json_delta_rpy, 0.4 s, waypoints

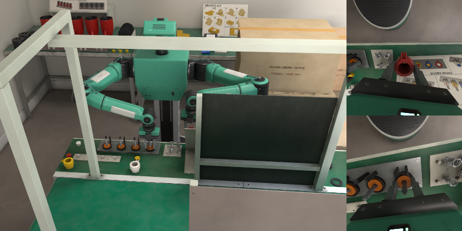R 468 -28 32, 1 0 -100, 0 100 0, 37. L 431 204 132, 0 0 -100, 19 98 0, 52. Base. Camera 1988 273 1293, -82 -9 -56, -10 100 -2

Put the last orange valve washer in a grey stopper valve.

{"right": {"position": {"x": 0.5, "y": 0.6, "z": 0.1}, "rotation": {"roll": -0.1, "pitch": 0.4, "yaw": 0.1}, "grip": 0.45}, "left": {"position": {"x": 0.1, "y": -0.2, "z": 0.0}, "rotation": {"roll": 0.3, "pitch": 0.2, "yaw": 0.1}, "grip": 0.38}, "base": {"forward": 0.1, "left": -0.1, "turn_left": 0.0}}
